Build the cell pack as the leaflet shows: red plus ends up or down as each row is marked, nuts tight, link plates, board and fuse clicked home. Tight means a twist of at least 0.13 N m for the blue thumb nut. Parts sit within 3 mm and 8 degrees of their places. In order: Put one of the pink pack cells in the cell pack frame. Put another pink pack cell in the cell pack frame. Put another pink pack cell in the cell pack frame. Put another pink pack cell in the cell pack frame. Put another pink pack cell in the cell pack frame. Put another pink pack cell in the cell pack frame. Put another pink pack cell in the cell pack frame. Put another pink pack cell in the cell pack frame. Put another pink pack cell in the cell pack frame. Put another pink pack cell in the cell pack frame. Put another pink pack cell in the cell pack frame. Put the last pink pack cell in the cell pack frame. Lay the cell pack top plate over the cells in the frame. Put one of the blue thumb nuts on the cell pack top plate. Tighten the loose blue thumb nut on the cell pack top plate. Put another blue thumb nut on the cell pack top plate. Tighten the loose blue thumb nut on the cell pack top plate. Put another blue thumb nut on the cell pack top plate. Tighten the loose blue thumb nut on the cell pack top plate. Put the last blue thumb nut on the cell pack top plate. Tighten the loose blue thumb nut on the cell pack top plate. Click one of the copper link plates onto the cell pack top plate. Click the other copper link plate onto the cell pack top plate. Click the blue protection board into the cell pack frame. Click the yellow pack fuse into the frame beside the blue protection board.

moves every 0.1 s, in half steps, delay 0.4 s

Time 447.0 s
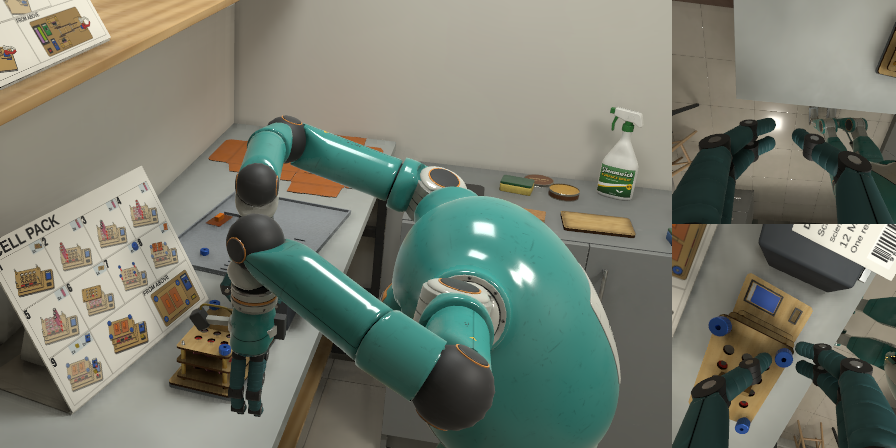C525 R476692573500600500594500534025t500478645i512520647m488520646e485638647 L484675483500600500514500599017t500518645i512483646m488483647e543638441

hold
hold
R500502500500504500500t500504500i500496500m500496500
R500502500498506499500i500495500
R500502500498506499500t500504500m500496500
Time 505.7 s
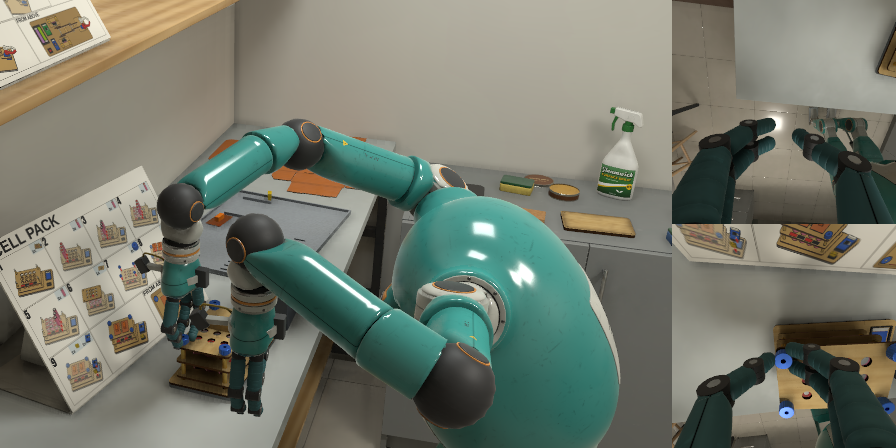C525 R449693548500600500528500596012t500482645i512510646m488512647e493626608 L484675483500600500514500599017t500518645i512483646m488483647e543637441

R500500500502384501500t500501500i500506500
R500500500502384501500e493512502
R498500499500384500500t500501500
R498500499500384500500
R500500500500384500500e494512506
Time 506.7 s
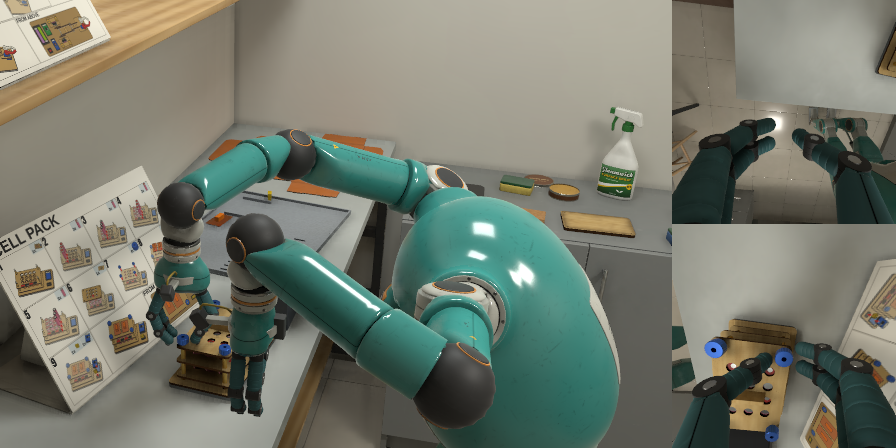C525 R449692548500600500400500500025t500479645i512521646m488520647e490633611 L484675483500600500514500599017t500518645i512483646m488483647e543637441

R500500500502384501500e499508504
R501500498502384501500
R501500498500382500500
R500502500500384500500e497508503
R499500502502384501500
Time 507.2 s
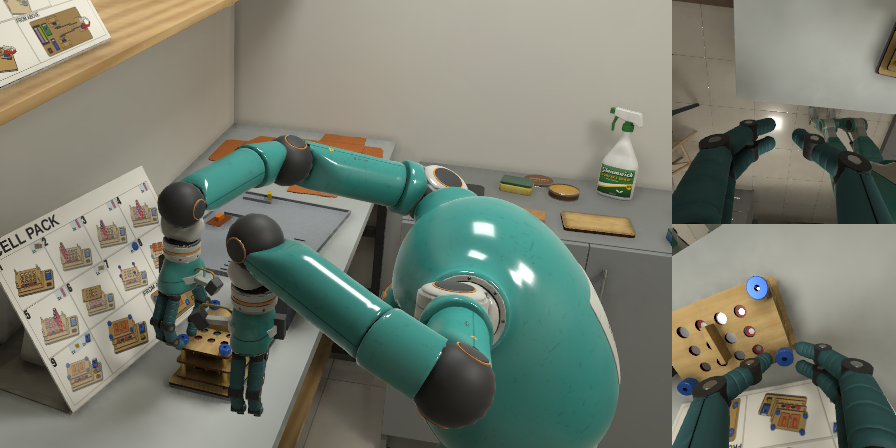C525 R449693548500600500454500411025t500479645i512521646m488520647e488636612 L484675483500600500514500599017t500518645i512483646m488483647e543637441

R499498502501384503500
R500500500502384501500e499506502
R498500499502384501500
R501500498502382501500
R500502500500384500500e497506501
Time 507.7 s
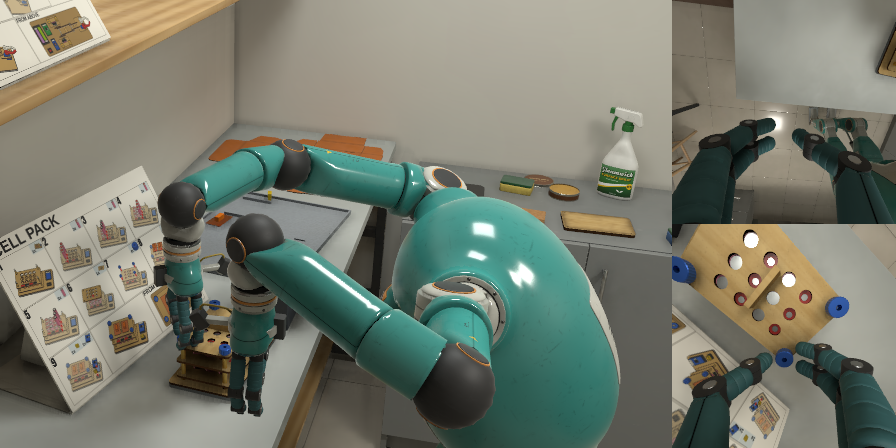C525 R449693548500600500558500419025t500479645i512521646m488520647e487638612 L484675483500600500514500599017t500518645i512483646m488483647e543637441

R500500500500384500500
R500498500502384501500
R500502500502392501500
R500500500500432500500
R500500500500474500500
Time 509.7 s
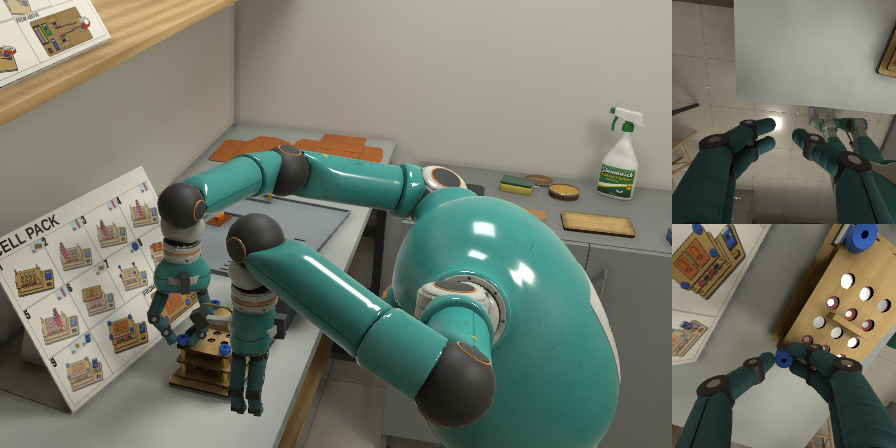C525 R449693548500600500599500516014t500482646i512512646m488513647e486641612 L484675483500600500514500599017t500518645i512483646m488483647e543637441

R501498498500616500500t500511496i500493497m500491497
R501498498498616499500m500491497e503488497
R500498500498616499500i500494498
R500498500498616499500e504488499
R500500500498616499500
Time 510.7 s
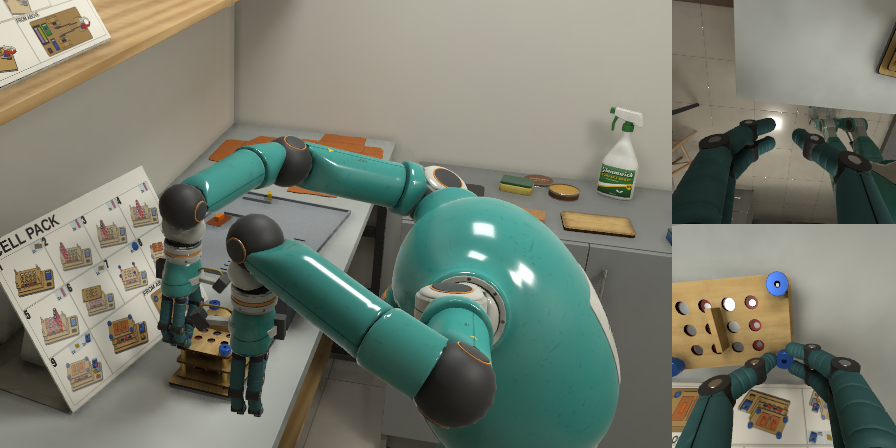C525 R449693548500600500458500409010t500484645i512510646m488511647e488637612 L484675483500600500514500599017t500518645i512483646m488483647e543637441

R500500500501616498500
R499500502498616499500e504488495
R499500502498616499500m500490495
R501500503498616499500
R502500501500616500500e509484497
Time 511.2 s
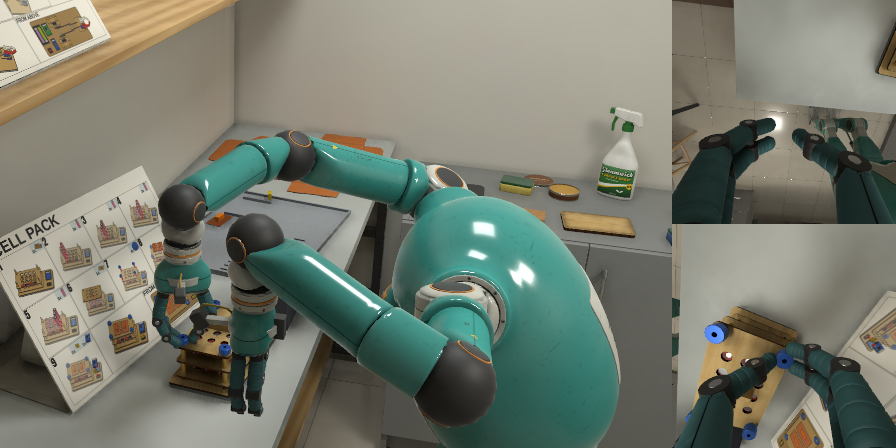C525 R449693548500600500400500495009t500484645i512510646m488512647e489633611 L484675483500600500514500599017t500518645i512483646m488483647e543637441

R502500501500616500500
R502500501500616500500e509486492
R501500503498616499500
R502500501498608499500e511482493
R502500501501568498500
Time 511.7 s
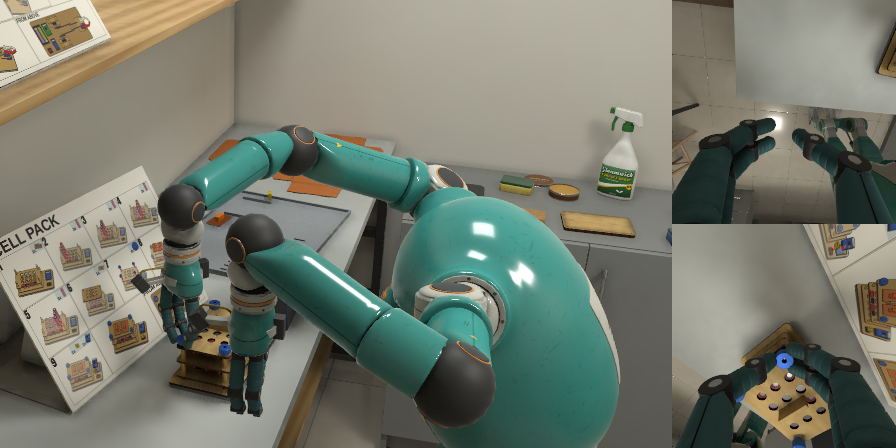C525 R449693548500600500449500586009t500484645i512510646m488511646e491630610 L484675483500600500514500599017t500518645i512483646m488483647e543637441

R502500501501524498500
R502500501500504500500
hold
hold
R502498501500496500500t500508497i500496498m500493498
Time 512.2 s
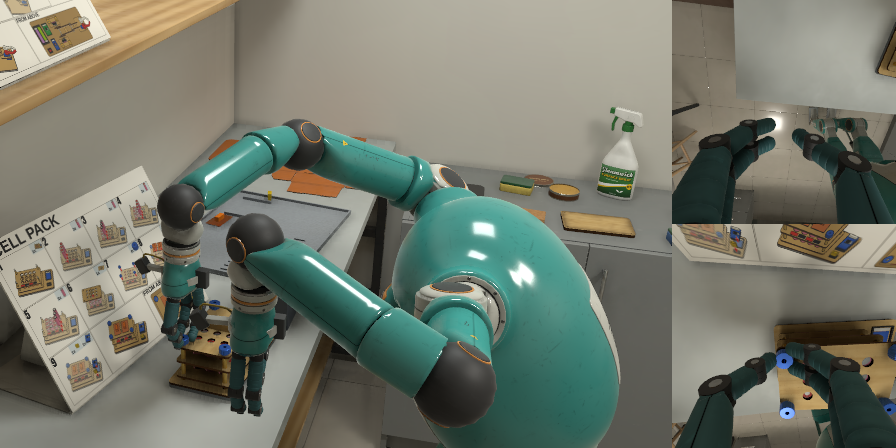C525 R449693548500600500531500595009t500484645i512510646m488511646e493627608 L484675483500600500514500599017t500518645i512483646m488483647e543637441

R502498501500494500500t500503499i500499499m500498499
R502498501500486500500t500499500i500501500m500501500
R502496501500470500500t500498500i500502500m500502500
R502498501500436500500t500497500i500503500m500503500
R502500501502402501500t500496500i500504500m500504500
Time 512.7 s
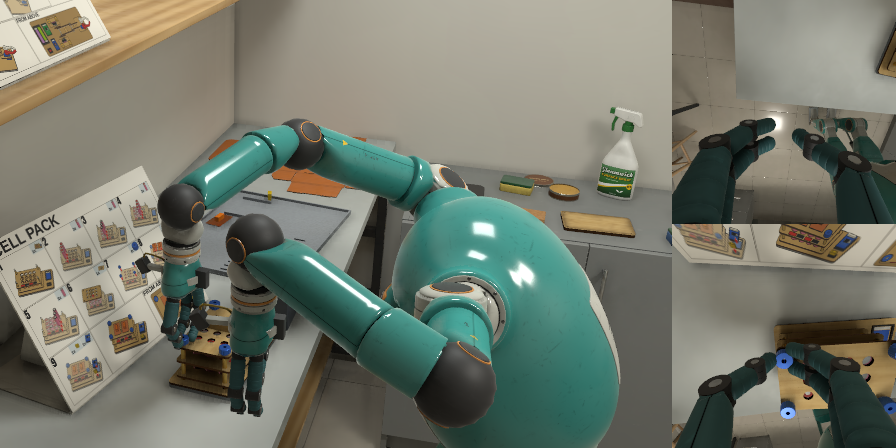C525 R449693548500600500530500595010t500484645i512510646m488511646e493626608 L484675483500600500514500599017t500518645i512483646m488483647e543637441

R500500500502386501500t500496500i500508500m500506500e493512502
R498498499502384501500t500499500m500506500
R501500498500384500500
R500500500500384500500e492514506
R499500502500384500500
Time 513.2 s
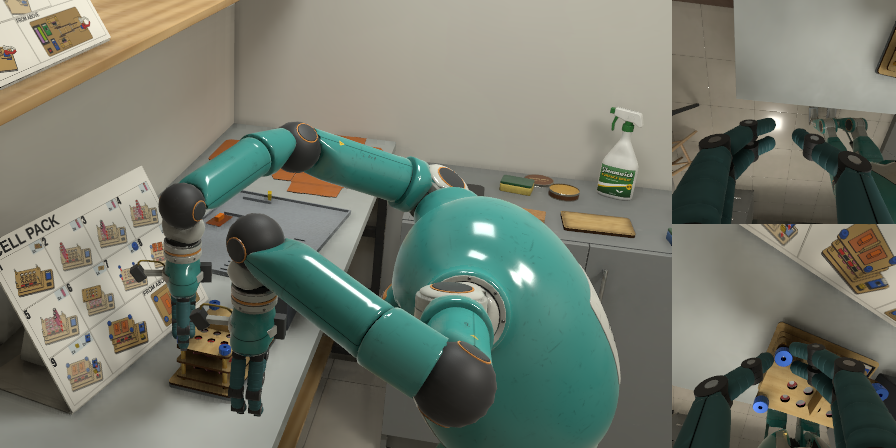C525 R449693548500600500474500596018t500479645i512515646m488515646e492628609 L484675483500600500514500599017t500518645i512483646m488483647e543637441

R500500500502384501500e495512503
R500500500502382501500
R501500498502384501500e496510499
R500500500500384500500
R500500500500384500500
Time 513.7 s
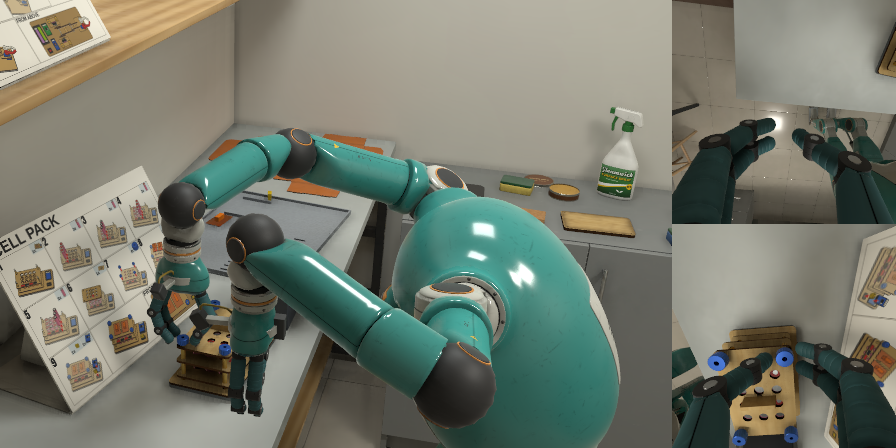C525 R449693548500600500402500521024t500479645i512520646m488520646e490632611 L484675483500600500514500599017t500518645i512483646m488483647e543637441

R497500501502382501500e498506499
R500500500502382501500
R501500498502384501500
R500502500500384500500
R500500500500384500500e499504504
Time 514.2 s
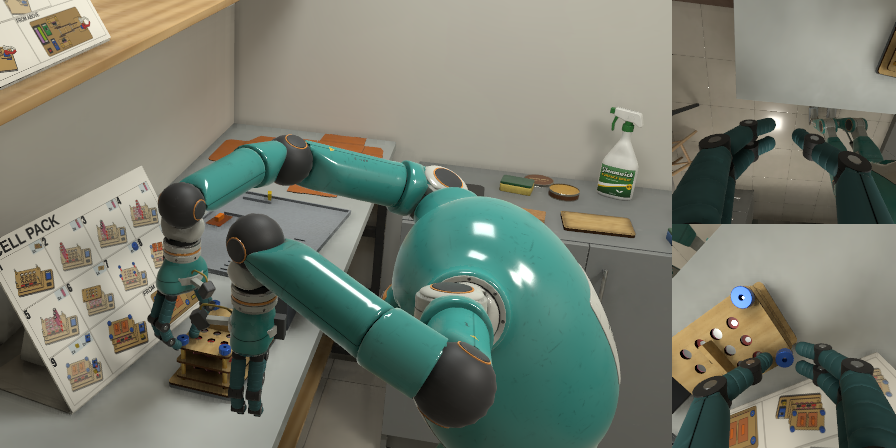C525 R449693548500600500436500423024t500479645i512521646m488520646e488636612 L484675483500600500514500599017t500518645i512483646m488483647e543637441

R499500502502384501500
R500498500501382503500
R500498500502382501500
R500500500502384501500e498508499
R500502500502384501500
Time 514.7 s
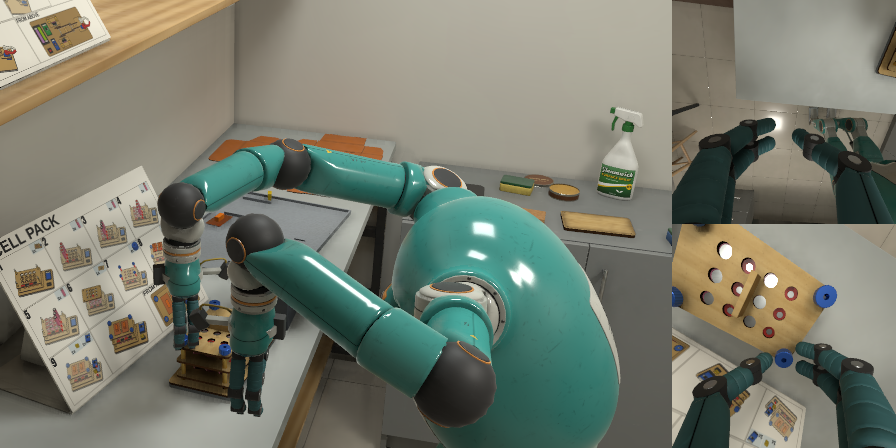C525 R449693548500600500539500408024t500479645i512521646m488520646e487638612 L484675483500600500514500599017t500518645i512483646m488483647e543637441

R500500500500384500500e499504502
R500502500500384500500
R498498499501384503500
R500500500502390501500e499504497
R501500498502432501500
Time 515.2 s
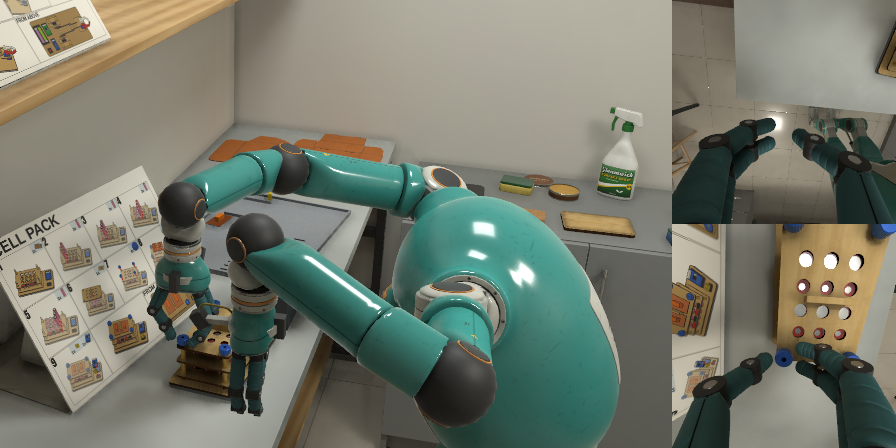C525 R449693548500600500600500493024t500479645i512521646m488520646e487640612 L484675483500600500514500599017t500518645i512483646m488483647e543637441

R500500500500476500500
hold
R500500500
Rt500504500i500497500m500497500
R500500500500502500500t500505500i500496500m500496500
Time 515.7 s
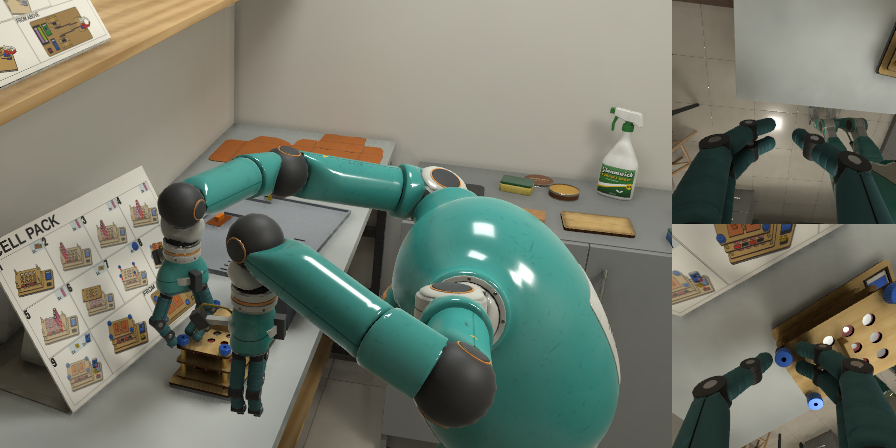C525 R449693548500600500571500570024t500479645i512521646m488520646e486642612 L484675483500600500514500599017t500518645i512483646m488483647e543637441

R500502500500504500500t500505500
R500502500500506500500t500502500i500496500m500496500
R500502500500510500500t500499500i500496501m500496501
R500502500500516500500t500499500
R500502500500528500500i500496500m500496500
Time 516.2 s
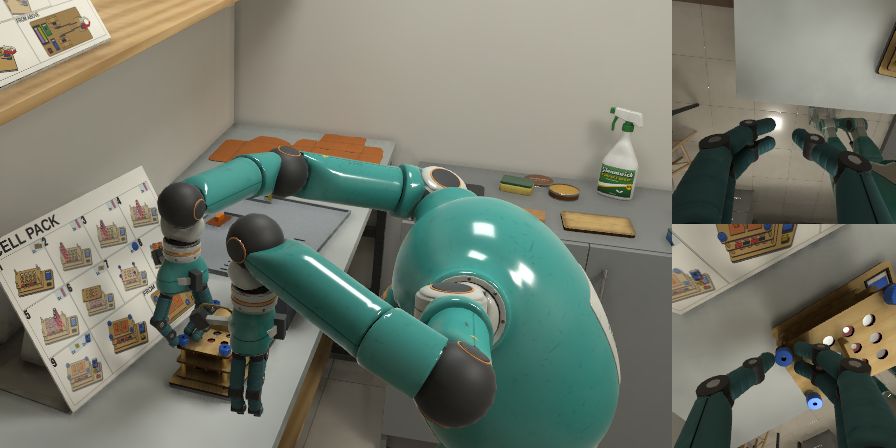C525 R449693548500600500572500570019t500482646i512518646m488518646e486642612 L484675483500600500514500599017t500518645i512483646m488483647e543637441

R500502500500562500500i500494500m500494500
R500500500500598500500i500494500m500494500e502492501
R500500500498612499500t500503499i500499499m500498499
R501500498498616499500t500508497i500497498m500496497e502490501
R501500498498616499500t500512496i500495497m500492496 Le498506499
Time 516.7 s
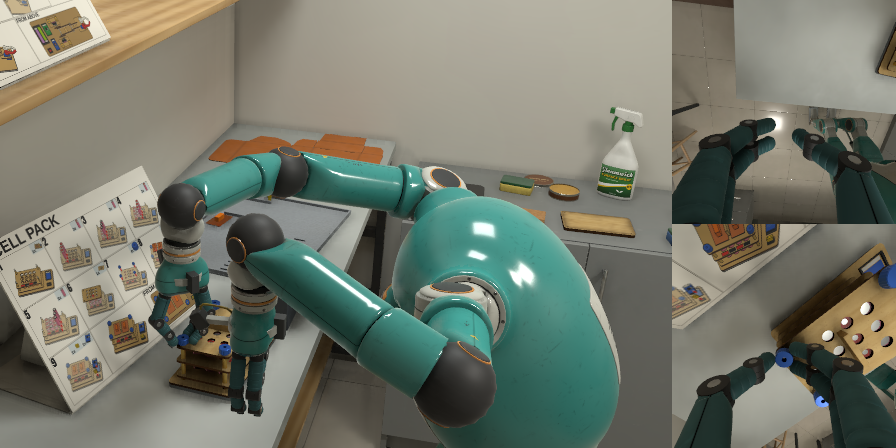C525 R449693548500600500584500554014t500482646i512513647m488513647e486642612 L484675483500600500514500599017t500518645i512483646m488483647e543637441

R501498498498616499500t500512495i500493497m500491496e503490499
R501500498498616499500m500490496
R501498498500616500500t500511496i500493497
R501498498498616499500e504488499
R500500500498616499500
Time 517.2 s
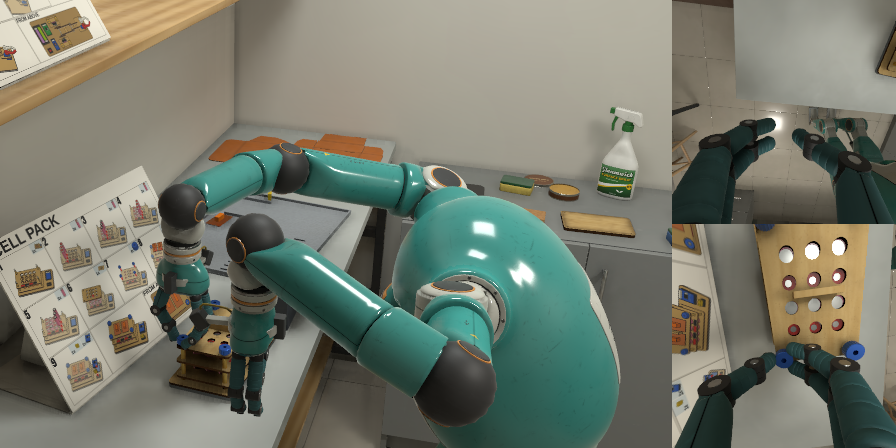C525 R449694548500600500589500454010t500484645i512510646m488511646e487640612 L484675483500600500514500599017t500518645i512483646m488483647e543637441

R500500500498616499500
R500498500498616499500e504486499
R500498500498616499500
R500500500498616499500
R500500500499616497500e504492495
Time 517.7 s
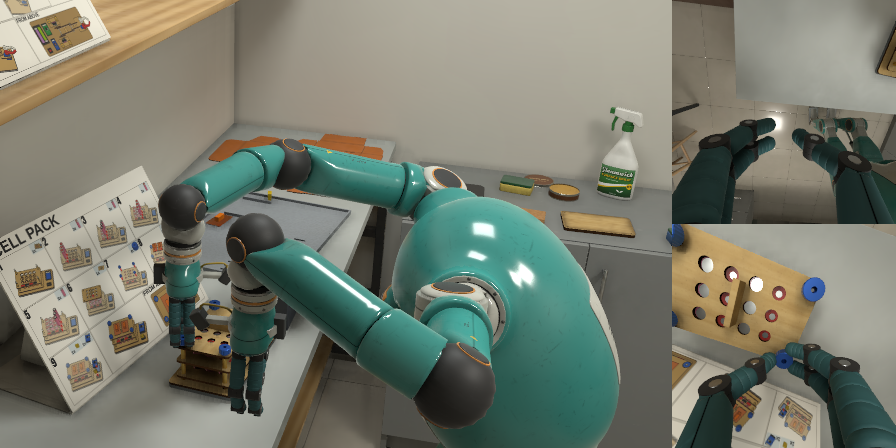C525 R449693548500600500501500400009t500484645i512510646m488511646e487638612 L484675483500600500514500599017t500518645i512483646m488483647e543637441

R500500500499616497500
R500500500500616500500e508484496
R500500500500616500500
R502500501500616500500
R502500501498616499500e506484500
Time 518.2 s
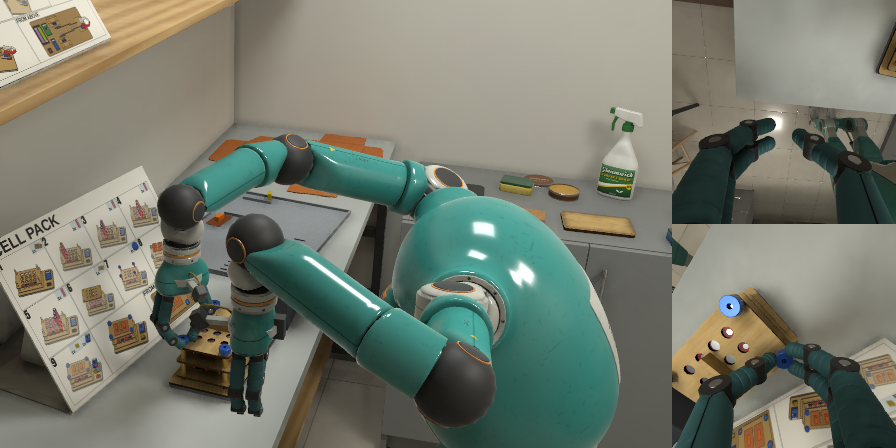C525 R449693548501600500412500453009t500484645i512510646m488511646e488635611 L484675483500600500514500599017t500518645i512483646m488483647e543637441

R502500501498616499500
R502500501500618500500
R502500501500616500500e508486494
R502500501498616499500
R502500501498616499500
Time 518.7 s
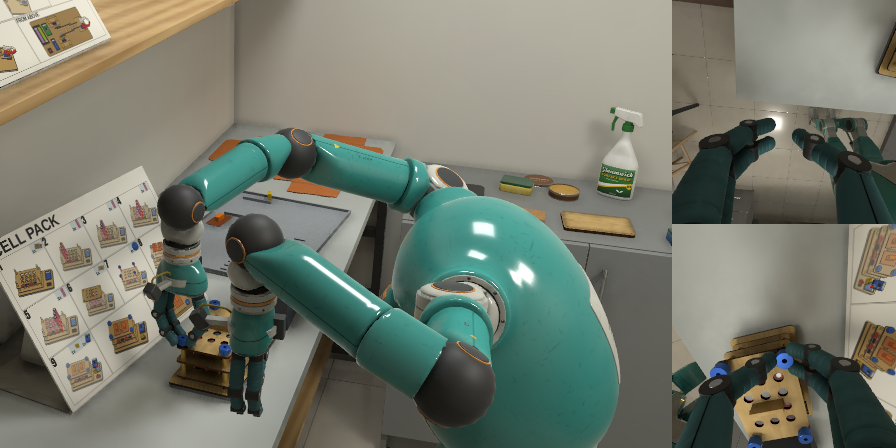C525 R449693548500600500417500556009t500484645i512510646m488511646e490632610 L484675483500600500514500599017t500518645i512483646m488483647e543637441

R502500501500608500500e509486492
R502500501501568498500
hold
hold
hold
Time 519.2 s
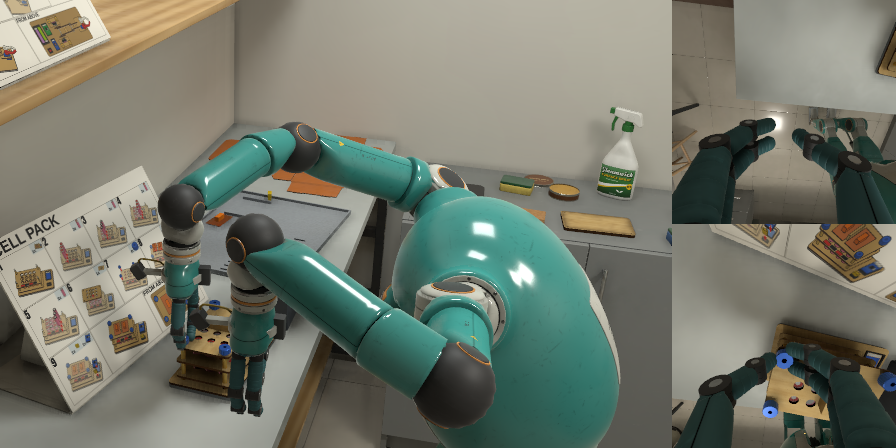C525 R449693548500600500511500599009t500484645i512510646m488511646e492628609 L484675483500600500514500599017t500518645i512483646m488483647e543637441

Rt500506498i500497499m500495498
R502498501500494500500t500501500i500500501m500499500
R502498501500484500500t500498500i500502500m500502500
R503498499500470500500t500497500i500503500m500503500
R503498499502436501500t500497499i500504499m500504499e501502503
R500498500501402503500t500495500i500508500m500507500
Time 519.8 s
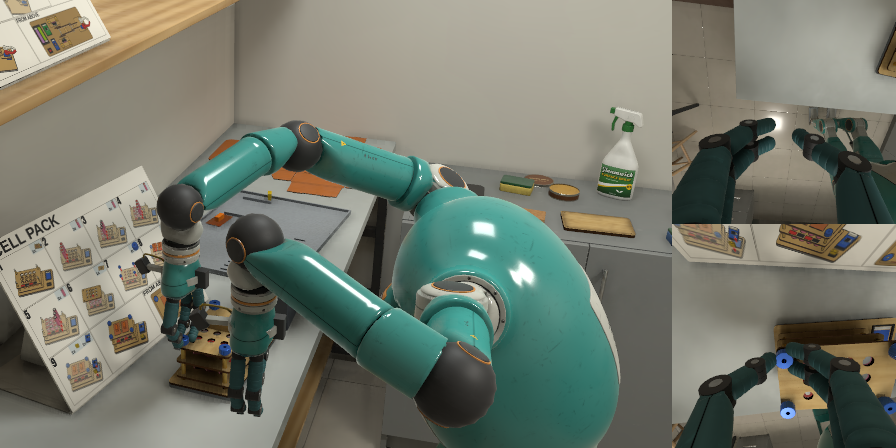C525 R449693548500600500530500595010t500484645i512510646m488511646e492627608 L484675483500600500514500599017t500518645i512483646m488483647e543637441

R500498500500386500500t500498500i500508500
R499500502500384500500i500505500m500505500e490514505
R497502501502384501500i500502500
R500500500502384501500
R501500498500384500500e496508505
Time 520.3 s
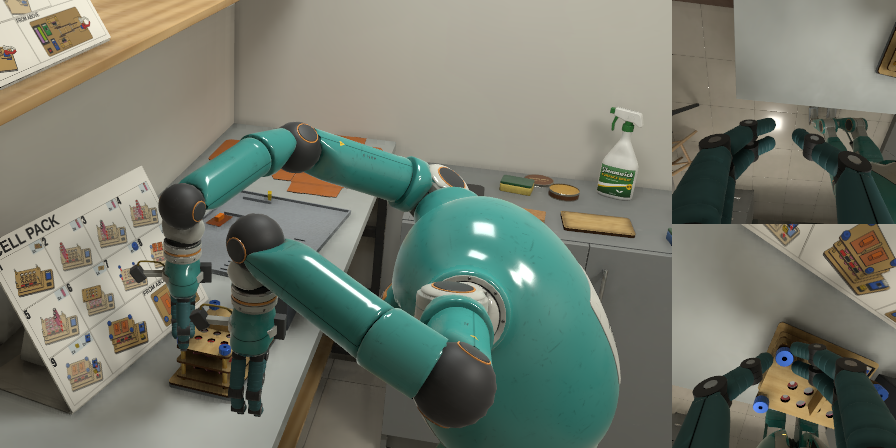C525 R449693548500600500473500596021t500479645i512517646m488517646e492628609 L484675483500600500514500599017t500518645i512483646m488483647e543637441

R500500500500384500500
R500498500500382500500
R500500500500384500500
R498500499502384501500e499508502
R500502500502384501500
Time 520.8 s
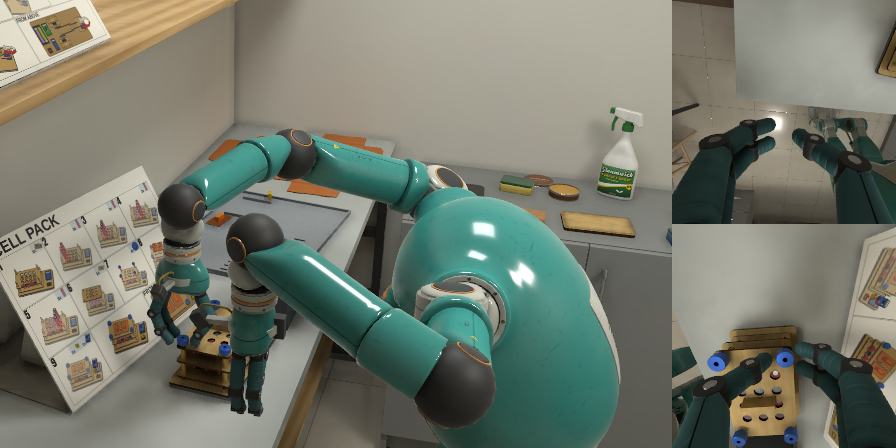C525 R449693548500600500402500520025t500479645i512520646m488520646e490632610 L484675483500600500514500599017t500518645i512483646m488483647e543637441

R500500500502384501500
R500500500500382500500e495512503
R500500500500382500500
R500500500502384501500e499506502
R500498500502384501500
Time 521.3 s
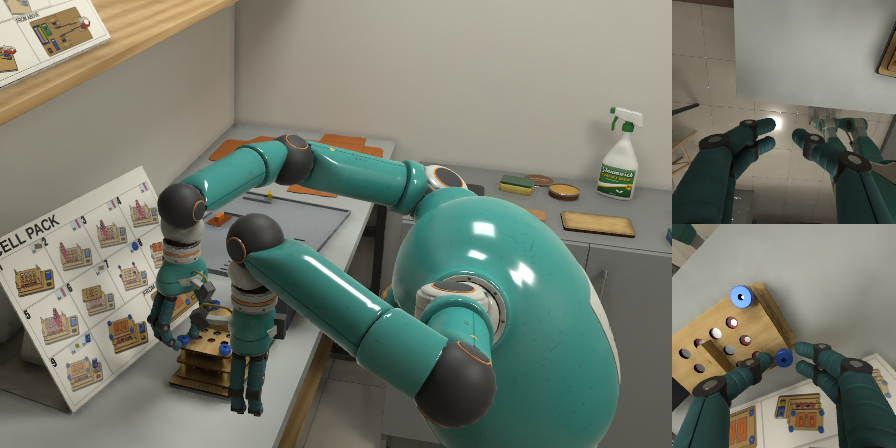C525 R449693548500600500437500422025t500479645i512520646m488520646e488635611 L484675483500600500514500599017t500518645i512483646m488483647e543637441

R500498500502382501500
R500502500500382500500e497508503
R500502500500384500500
R500500500502384501500
R500500500502384501500e498508499
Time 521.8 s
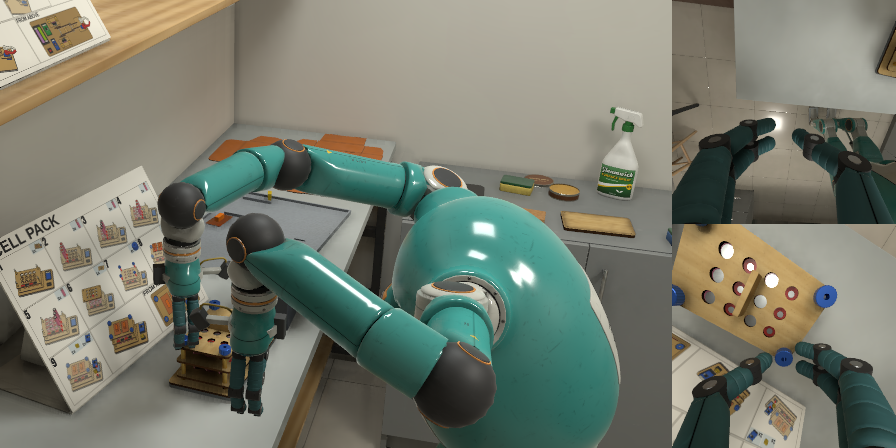C525 R449693548500600500540500408025t500479645i512520646m488520646e487638612 L484675483500600500514500599017t500518645i512483646m488483647e543637441

R501500498500384500500
R500500500499382502500e497504503
R500500500501382503500 Le498506499
R500498500502392501500
R500502500502432501500
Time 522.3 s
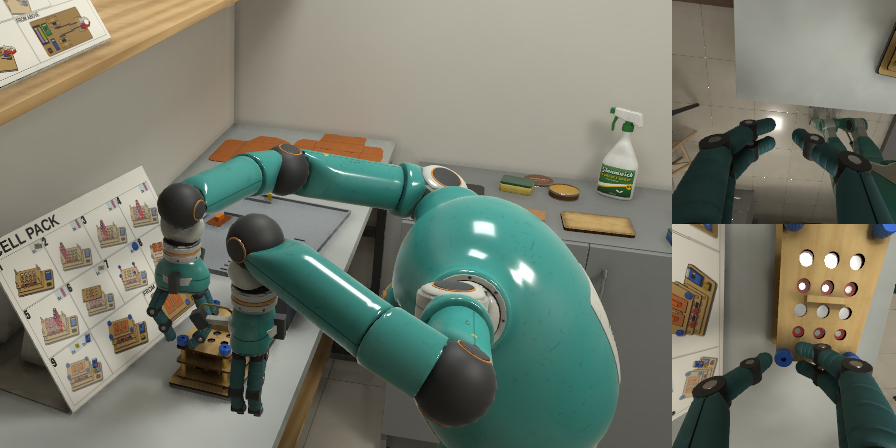C525 R449693548500600500600500493025t500479645i512520646m488520646e487641612 L484675483500600500514500599017t500518645i512483646m488483647e543636441

hold
hold
hold
R500502500500502500500t500505500i500496500m500496500
R501502498501504498500e503494499
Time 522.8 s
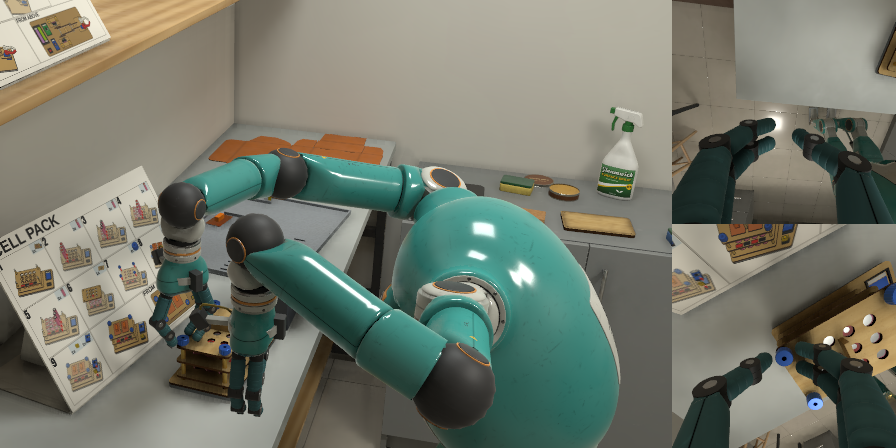C525 R449693548500600500570500571025t500479645i512520646m488520646e486643612 L484675483500600500514500599017t500518645i512483646m488483647e543637441

R501502498501506498500t500505500i500496500
R501500498500510500500i500496500m500496500
R500500500500516500500t500499500i500496500m500496500
R500500500500528500500t500499500i500496501
R502502501498560499500i500495500m500496500
R500502500498590499500i500501500m500496501
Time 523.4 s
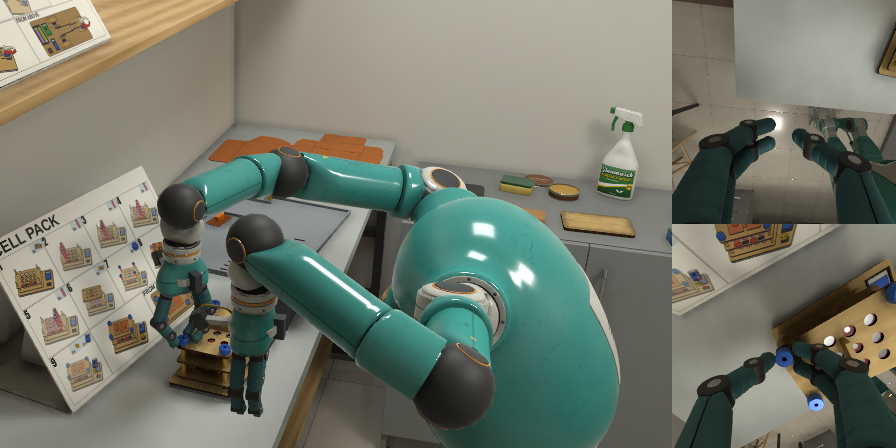C525 R449693548500600500572500569017t500483646i512517646m488517646e486642612 L484675483500600500514500599017t500518645i512483646m488483647e543637441

R500500500498604499500m500496501e500490500
R501500498500606500500i500502500m500498500
R500500500500608500500t500511496i500490497m500493497
R500502500498608499500t500521491i500482493m500486493e502492501 Le499500502
R500500500498608499500t500528486i500478490m500481490
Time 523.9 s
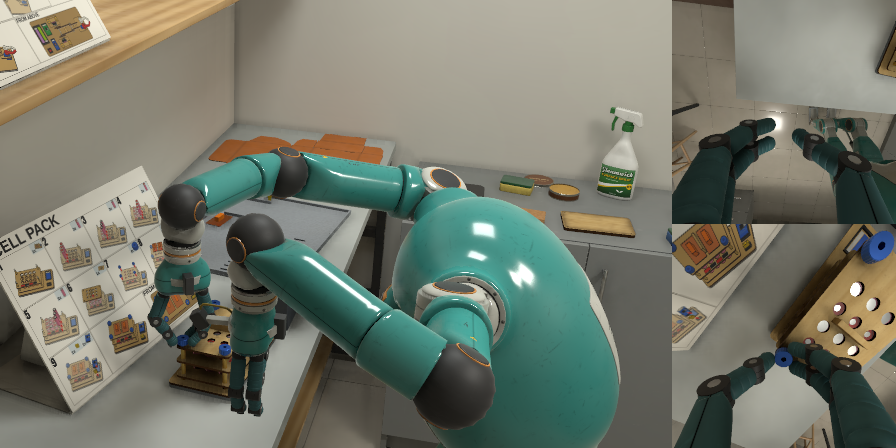C525 R449693548500600500595500531014t500482646i512512647m488512647e486642612 L484675483500600500514500599017t500518645i512483646m488483647e543637441

R502500501498608499500m500484491
R502498501498606499500i500479490m500484492e501492498
R504498499499606497500
R504498499499608497500i500478490m500485493e505486497
R504498499498608499500
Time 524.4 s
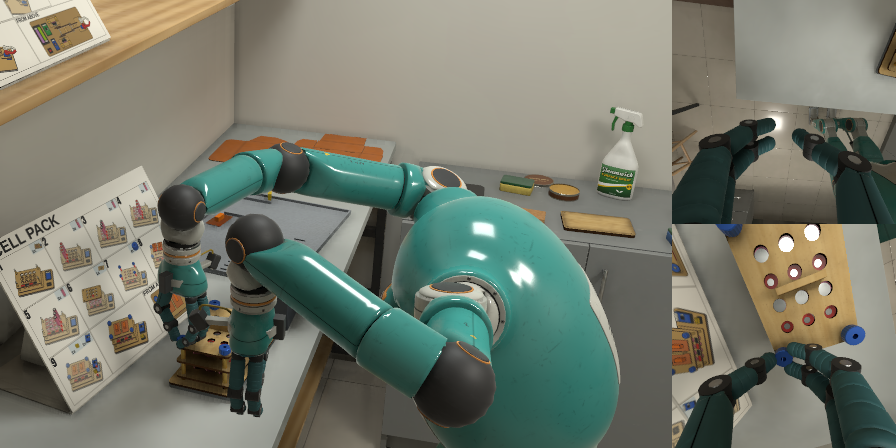C525 R449694547500600500577500436008t500484645i512511646m488507645e487640612 L484675483500600500514500599017t500518645i512483646m488483647e543637441

R505498497498606499500
R505500497498606499500
R505500497498606499500e503488497
R504498495498604499500
R504500495498590499500
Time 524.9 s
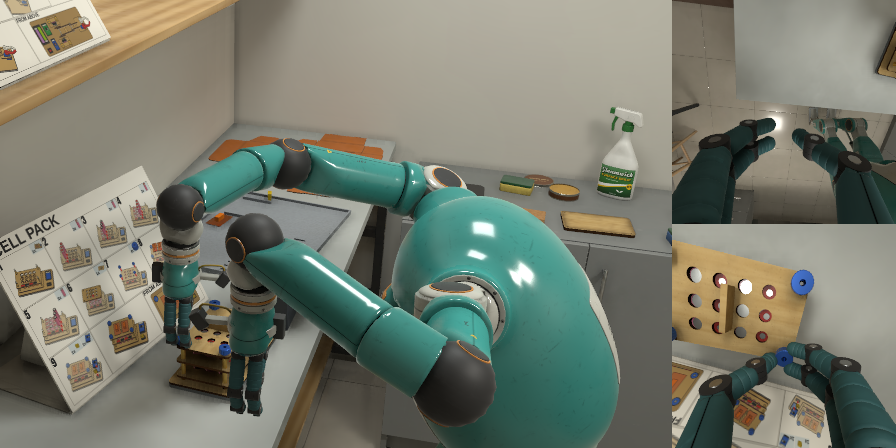C525 R449694548500600500487500401007t500485645i512511646m488507645e488637612 L484675483500600500514500599017t500518645i512483646m488483647e543637441

R504500495498574499500e502490492
R504500495498566499500
R502500494500564500500
R502500494498564499500
R502500494498564499500
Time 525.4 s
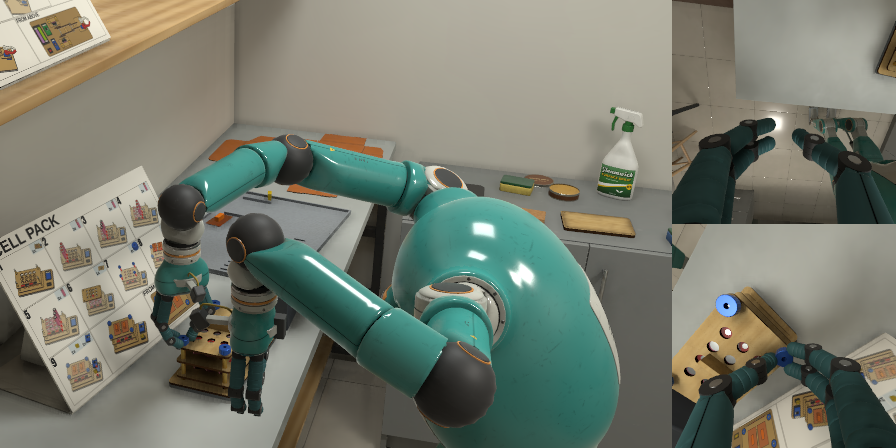C525 R449694548500600500412500453007t500485645i512511646m488507645e488635612 L484675483500600500514500599017t500518645i512483646m488483647e543637442

R502500494498564499500e504490493
R500500494500564500500
R500500494498564499500i500477489m500485493
R499500496498564499500
R499500496498564499500e506490496
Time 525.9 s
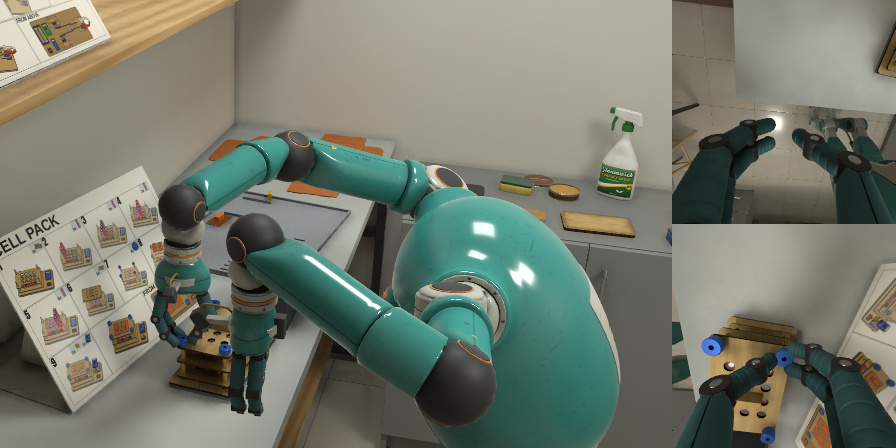C525 R449694548500600500401500512007t500485645i512511646m488507645e489634611 L484675483500600500514500599017t500518645i512483646m488483647e543637442

R499500496500564500500
R499500496500564500500
R499500496498564499500
R499500497497564501500
R499500497499564502500e506488494
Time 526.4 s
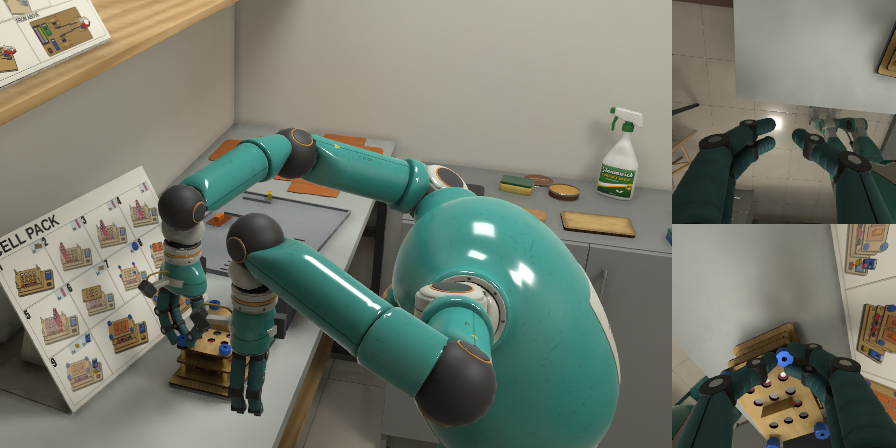C525 R449694548500600500426500567007t500485645i512512646m488507645e490631610 L484675483500600500514500599017t500518645i512483646m488483647e543637441

R499500497500564500500
R499500497498566499500t500522489i500478489m500488494
R498500499498566499500t500523488i500477488m500487494
R498500499498560499500t500525487i500476488m500486493
R498500499500538500500t500523488i500478489m500488494
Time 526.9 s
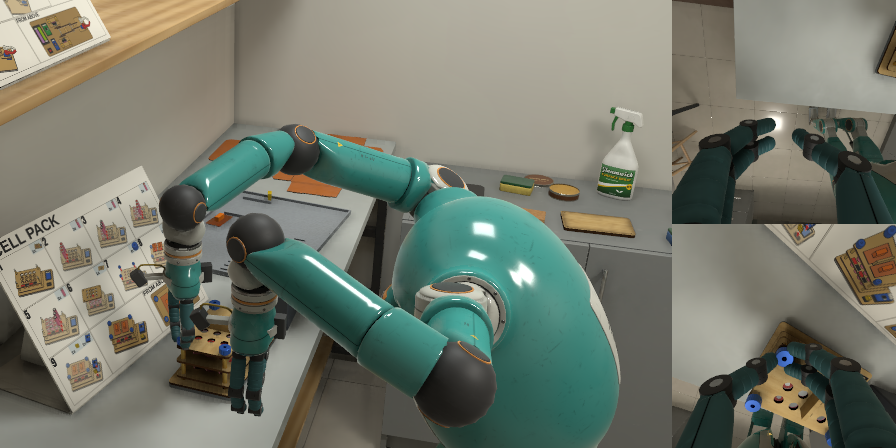C525 R449694548500600500477500597007t500485645i512512647m488507645e491629609 L484675483500600500514500599017t500518645i512483646m488483647e543637441

Rt500518491i500481491m500491496
hold
Rt500521490i500479490m500488495
Rt500517492i500483492m500490496
Rt500506498i500494498m500497499
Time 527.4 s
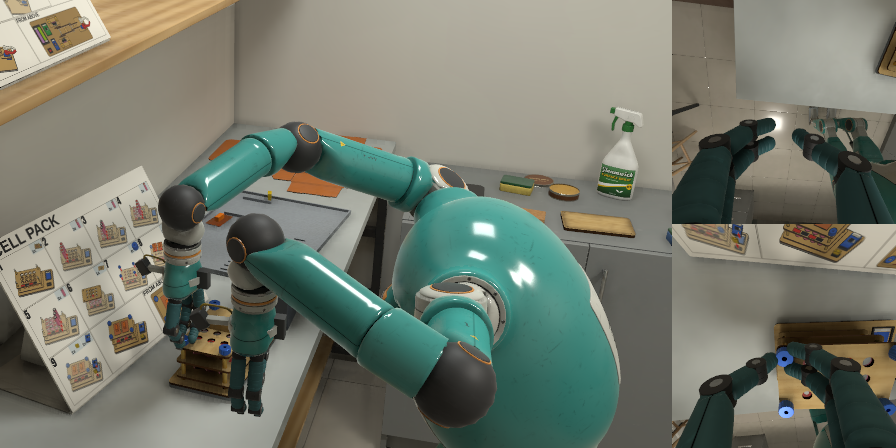C525 R449693547500600500529500596007t500485645i512511646m488507645e492628608 L484675483500600500514500599017t500518645i512483646m488483647e543637441

R498498499498498499500t500499500i500501500m500501500
R498498499498496499500t500498500i500502500m500502500e503494499
R498498499500494500500t500497500i500503500m500503500
R500498500500494500500t500496500i500504500m500504500
R499500502500492500500t500495500i500507499m500510500
R499500502500480500500t500497500m500512500
R500502500500462500500t500499500i500504500
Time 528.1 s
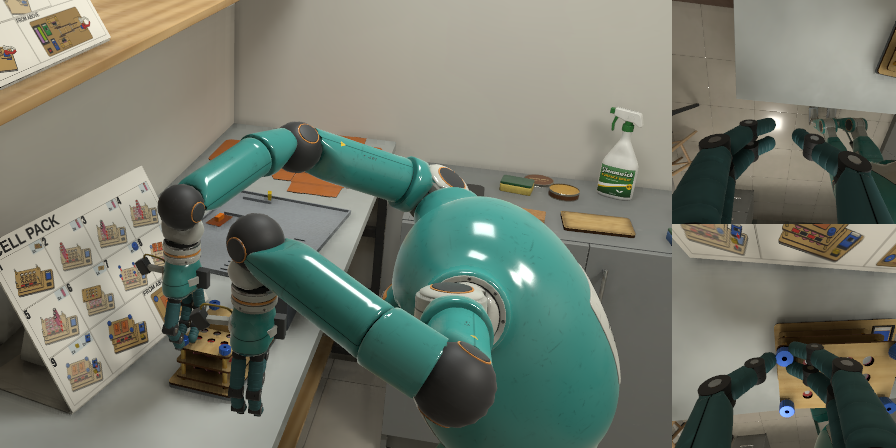C525 R449693547500600500528500596012t500483645i512514647m488510646e492628608 L484675483500600500514500599017t500518645i512483646m488483647e543637442

R501500498500434500500i500501500m500503500
R501500498502408501500
R500500500502394501500e496510501
R500500500500392500500
R500500500500392500500
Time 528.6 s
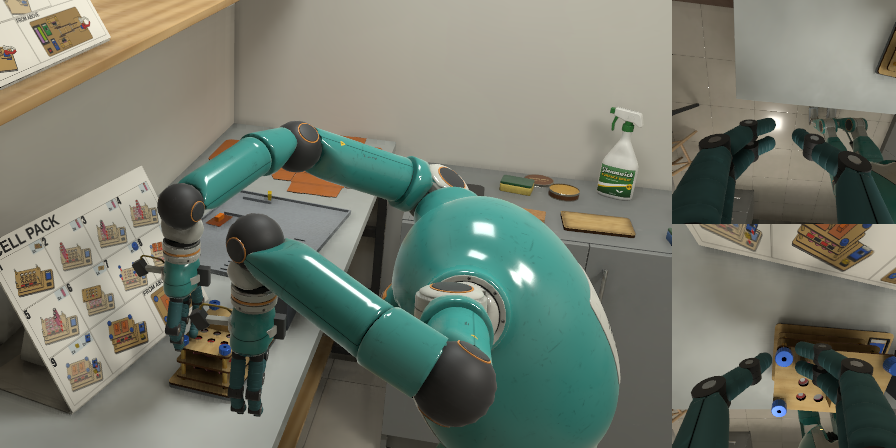C525 R449693548500600500511500599026t500478645i512521646m488521646e492628609 L484675483500600500514500599017t500518645i512483646m488483647e543637442

R500500500500392500500e496510507
R500500500502392501500
R500500500502392501500
R500502500500392500500e494512504
R500500500500390500500
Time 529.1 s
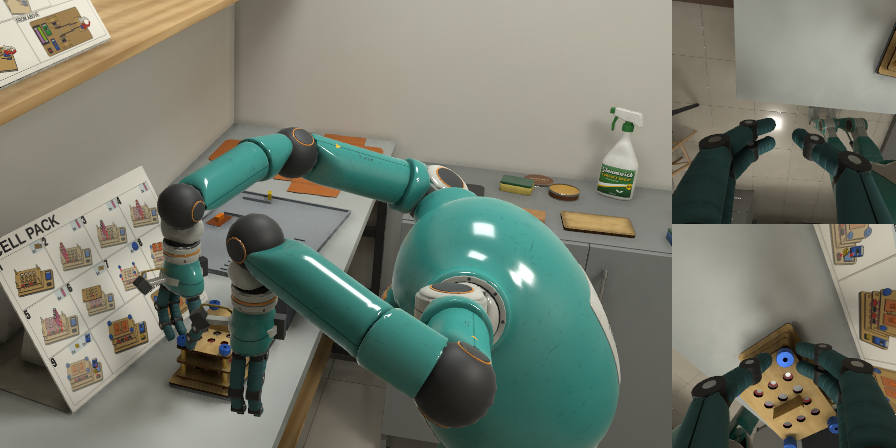C525 R449693547500600500426500567025t500478645i512521646m488521646e490632610 L484675483500600500514500599017t500518645i512483646m488483647e543637441

R500498500502390501500
R500500500500400500500e496506499
R500500500500438500500
hold
R500500500500496500500
